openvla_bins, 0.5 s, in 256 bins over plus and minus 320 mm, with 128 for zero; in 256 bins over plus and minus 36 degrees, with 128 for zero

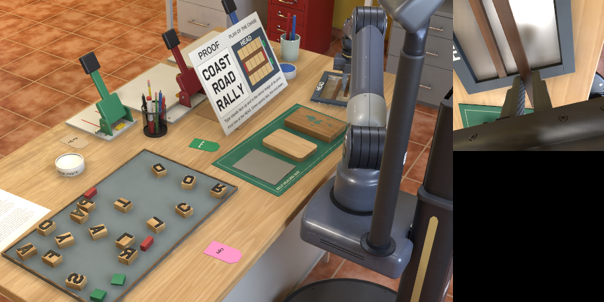R 428 -224 2281, 0 82 57, 96 16 -24, 13. Base. Camera 1189, 0 -82 -57

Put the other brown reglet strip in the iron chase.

132 128 132 129 135 134 18 128 128 128
